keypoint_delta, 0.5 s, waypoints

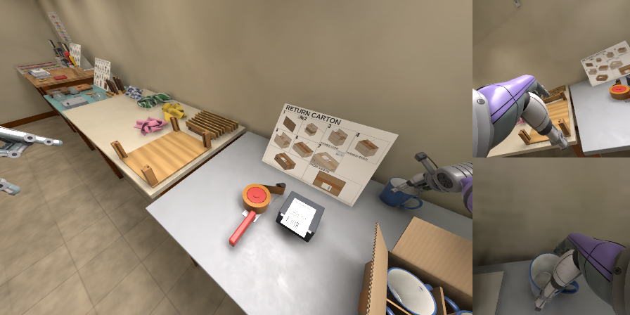R 629 469 373, -12 94 32, 94 0 35, 72, tips 15 -12 123, 15 106 124, 6 44 74, -10 40 66. L -407 217 231, 32 89 31, -35 42 -84, 66, tips 15 9 124, 15 -100 126, 6 -43 74, -10 -40 66. Base. Head 7 41. Camera 1339, 0 66 75, 100 0 0

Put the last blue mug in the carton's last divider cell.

R499500500526500510476500491t500515502i500486502m500500499r500500500 L500500500t500500500i500497499m500500500r500500500 B500500500
